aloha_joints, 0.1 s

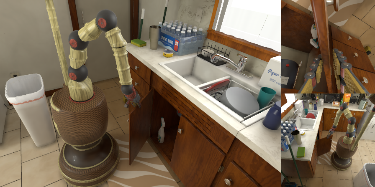R joints 46 12 33 125 -94 -31 19, 398 -171 666, 45 28 -85, -53 85 1, 23. Torso joints 25. Camera -130 -1106 1528, 41 71 -57, 87 -49 3
[0.800, 0.206, 0.584, 2.178, -1.642, -0.547, 0.336, 0.17, 0.025]

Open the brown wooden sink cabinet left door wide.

[0.774, 0.119, 0.665, 2.219, -1.473, -0.530, 0.270, 0.17, 0.025]
